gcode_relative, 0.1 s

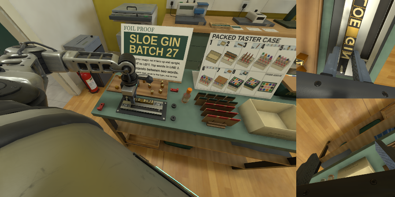R 286 -339 256, 0 0 -100, 0 100 0, 110. L 338 273 37, 0 0 -100, -94 -35 0, 25. Base. Head 31 52. Camera 104 39 453, 53 32 -79, 52 -85 0

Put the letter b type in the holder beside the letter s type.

T2 G91 G1 X0.1 Y-0.4 Z4.9 A0.0 B0.0 C0.0 S32.5
